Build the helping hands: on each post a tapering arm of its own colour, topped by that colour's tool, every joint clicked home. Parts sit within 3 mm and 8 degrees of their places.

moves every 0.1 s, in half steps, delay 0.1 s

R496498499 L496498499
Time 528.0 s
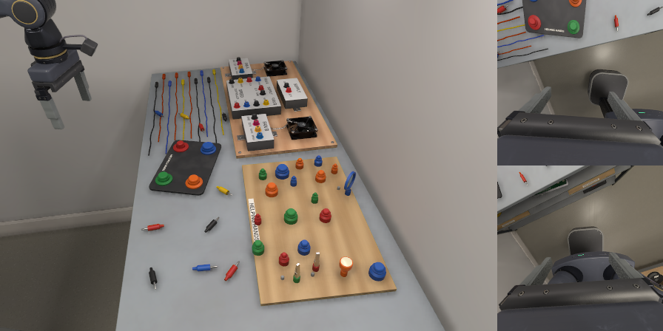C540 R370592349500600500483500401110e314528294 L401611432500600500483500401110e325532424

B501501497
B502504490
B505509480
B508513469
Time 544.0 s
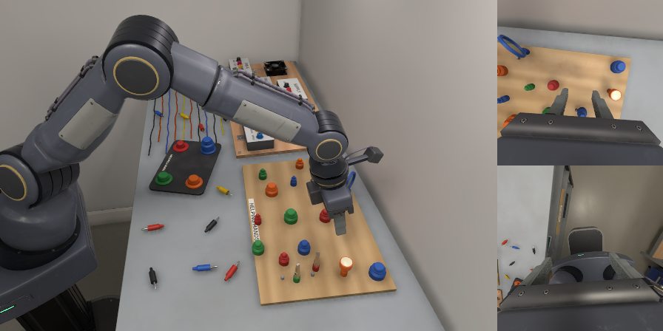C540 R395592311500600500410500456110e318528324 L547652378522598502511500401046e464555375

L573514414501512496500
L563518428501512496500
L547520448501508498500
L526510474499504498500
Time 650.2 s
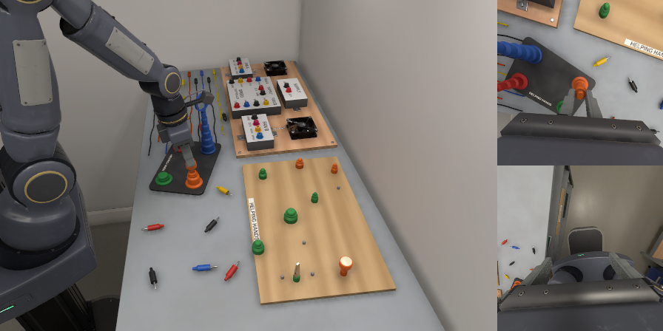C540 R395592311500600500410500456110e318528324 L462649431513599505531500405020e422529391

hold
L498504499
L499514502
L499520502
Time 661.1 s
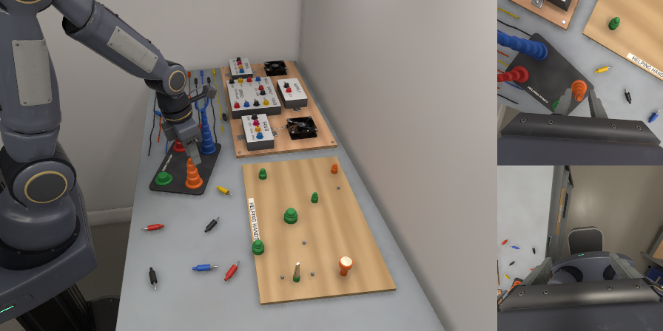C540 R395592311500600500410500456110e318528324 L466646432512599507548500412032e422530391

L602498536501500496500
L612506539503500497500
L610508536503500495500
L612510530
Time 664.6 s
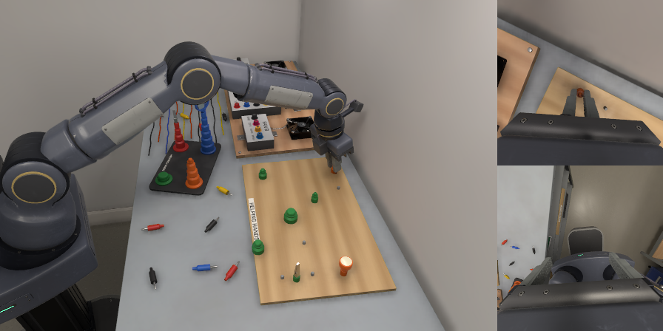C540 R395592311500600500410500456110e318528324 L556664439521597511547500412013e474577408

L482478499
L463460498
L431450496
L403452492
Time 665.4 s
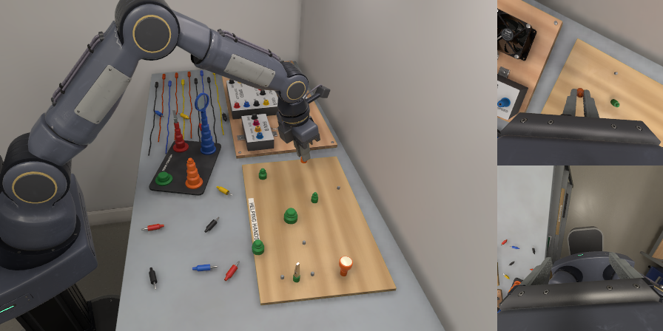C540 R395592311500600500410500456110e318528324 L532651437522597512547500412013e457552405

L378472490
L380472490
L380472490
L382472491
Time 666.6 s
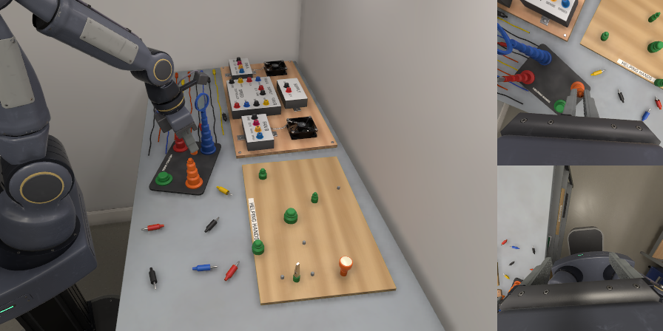C540 R395592311500600500410500456110e318528324 L464638431521597511547500412013e410527385

hold
hold
hold
L498508501
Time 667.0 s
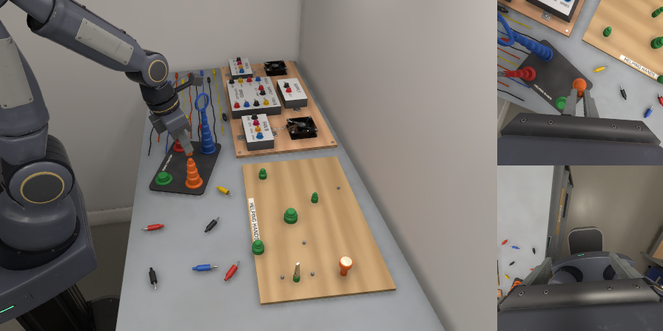C540 R395592311500600500410500456110e318528324 L462639431521597511547500412013e410527384

L498518501
L498520501
L500514500
L498510499
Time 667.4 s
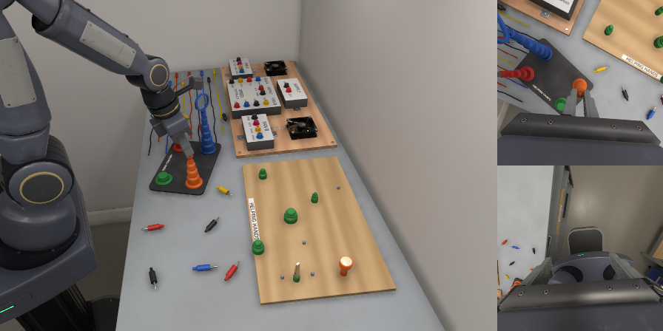C540 R395592311500600500410500456110e318528324 L462642431521597511547500412013e412527386

L498510499
L498514499
L498518499
L498516501
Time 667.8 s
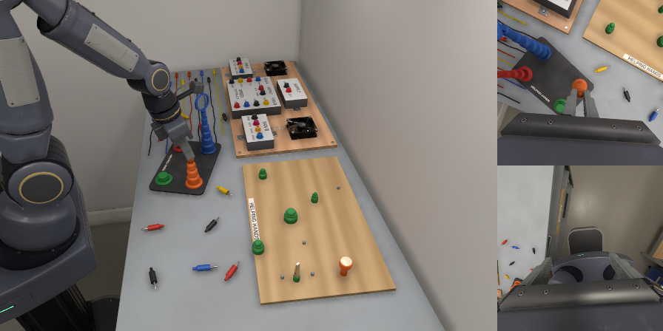C540 R395592311500600500410500456110e318528324 L462644431521597511547500412013e414528388

L498520499
L498524499
hold
L498516499
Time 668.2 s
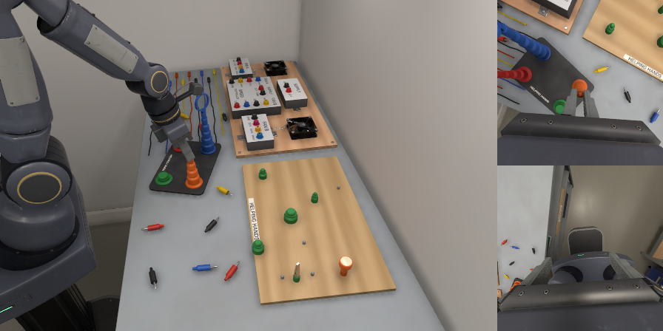C540 R394592311500600500410500456110e318528324 L462645431522597512547500412013e415528388

L498510499
L498502499
L498494499
hold
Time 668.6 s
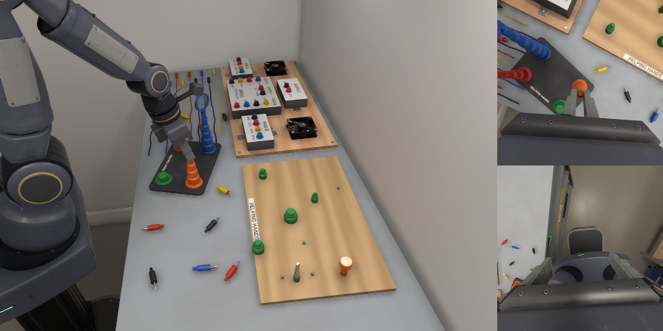C540 R395592311500600500410500456110e318528324 L462645431522597512547500412013e414528388

hold
hold
L498494501501500498531
hold
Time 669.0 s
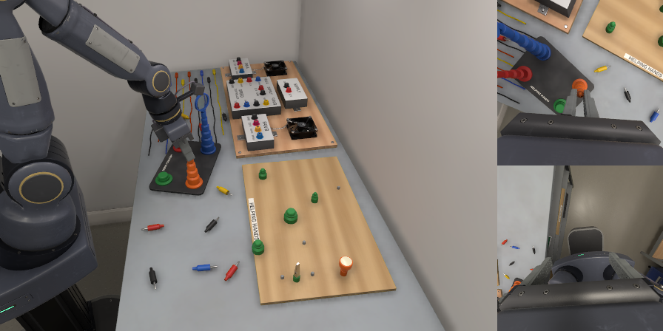C540 R395591311500600500410500456110e318528324 L462645431521597511547500412013e414528388

hold
hold
hold
hold
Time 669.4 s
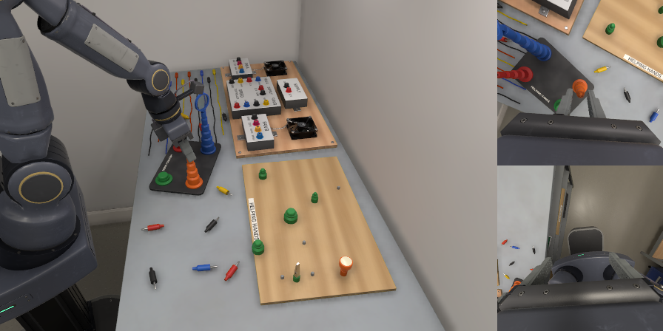C540 R395591311500600500410500456110e318528324 L462644431521597512547500412035e414528388

hold
hold
L499496498
L506478493
L517460484499504502500
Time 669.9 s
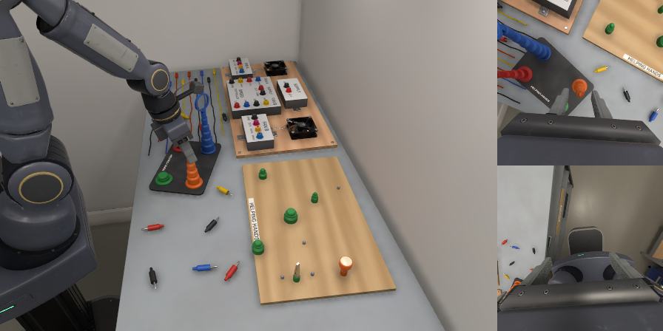C540 R395592311500600500410500456110e318528324 L462643431521597511547500412044e414528387

L541458463499508502500
L565468443499512502500
L581486431499514502500
L584502427499516504500
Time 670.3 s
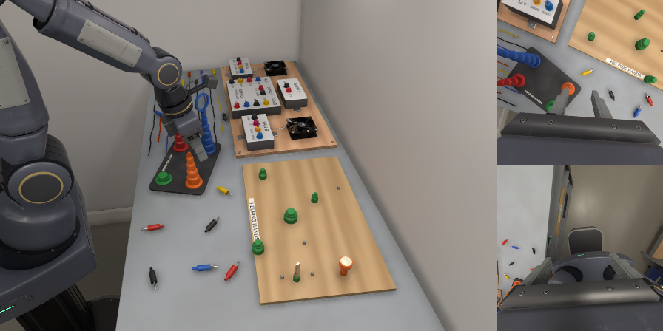C540 R395592311500600500410500456110e318528324 L473636422520597510541501409044e410527385

L584512427499516504500
L586516428498514501500
L584516427498514501500
L584516427498514501500
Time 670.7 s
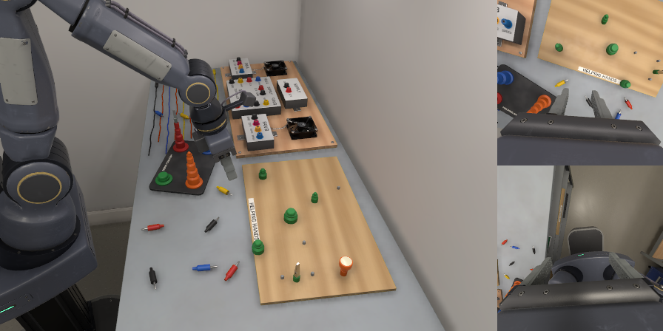C540 R395592311500600500410500456110e318528324 L490639407519598507532501405044e420529391

L584516425499516502500
L583516429499516502500
L581516429499514502500
L584518427498514501500e582546518
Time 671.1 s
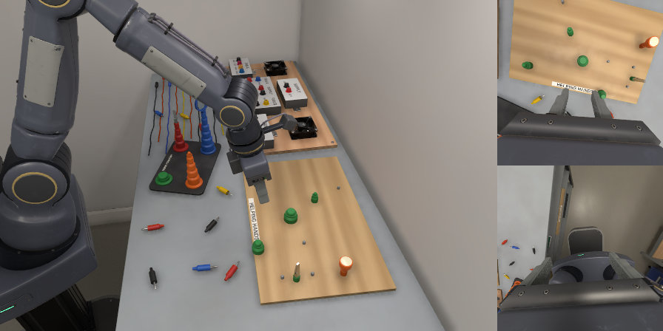C540 R395592311500600500410500456110e318528324 L508642392517598505521501402044e435535398

L581516429498514501500e582552512
L583516431498516501500e580556503
L583516429499516502500e579560490
L583518429500514500500e577566482
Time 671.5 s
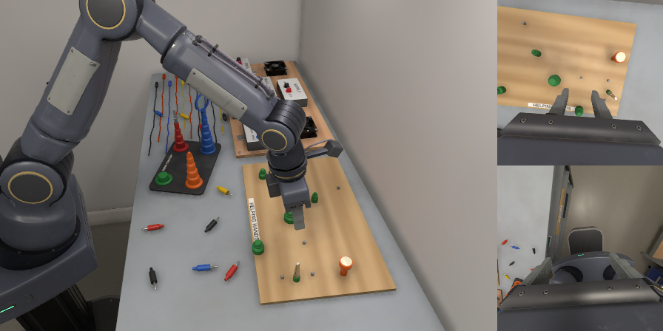C540 R395592311500600500410500456110e318528324 L526646377516599502510500401044e452546400

L581520431500514500500
L576522434499514502500
L562522446499512502500
L543522462498510499500
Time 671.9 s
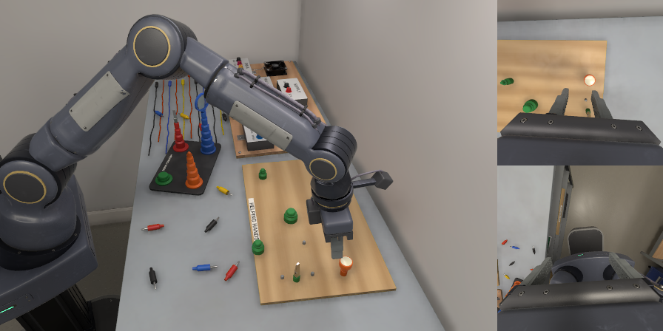C540 R395592311500600500410500456110e318528324 L543651363514599501501501400044e467560394

L521514483
L505504495
hold
L498496501500500500500
hold
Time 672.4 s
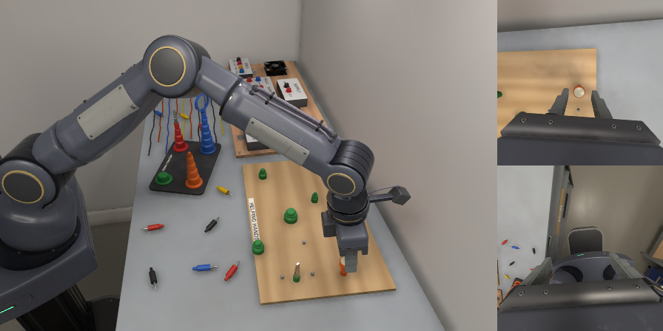C540 R395592311500600500410500456110e317528324 L547654359514599500497500400044e473567391

hold
L498512501
L497526503
L497536503
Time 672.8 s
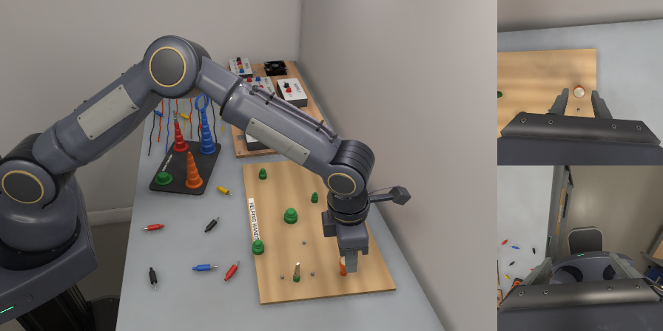C540 R395592311500600500410500456110e318528324 L547655359514599500497500400044e473567391

L497534503
L496522501
L498506501
hold
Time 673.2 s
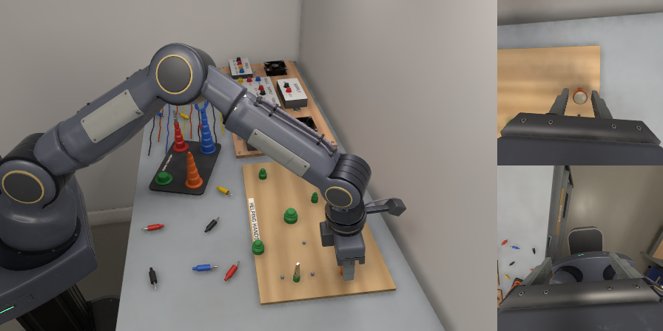C540 R395592311500600500410500456110e318528324 L547662360514599500497500400044e475570391

hold
L498496501500500500460
L498496501500500500460
L498496501500500500460
hold
L498498499500500500464
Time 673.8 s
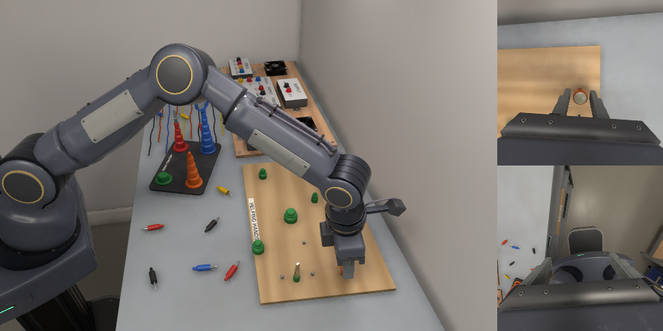C540 R395592311500600500410500456110e318528324 L547661360514599500497500400029e475570391

hold
L495496503
L485480510
L473462522
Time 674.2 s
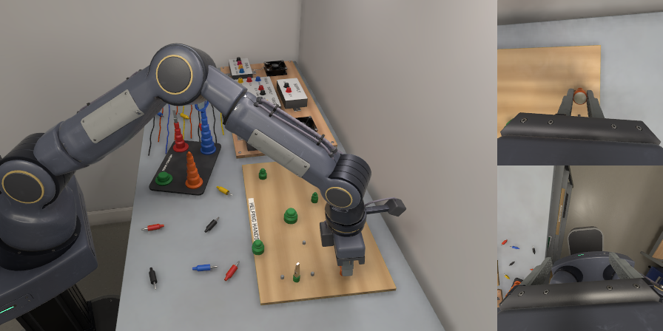C540 R395592311500600500410500456110e318528324 L547661360513599500497500400024e475570391

L452452541
L431454556
L420458565e434430544
L415462570
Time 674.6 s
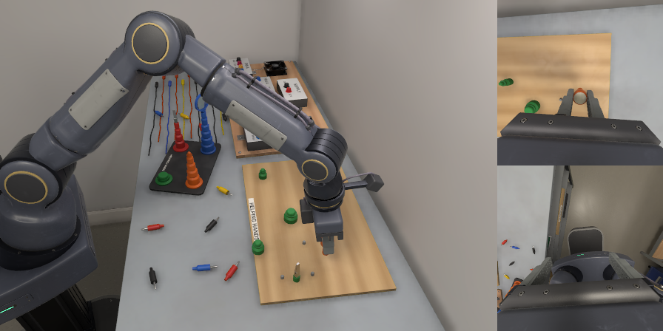C540 R395592311500600500410500456110e318528324 L536652369514599500497500400024e466559396

L415468570
L412470572
L412472572
L414472572
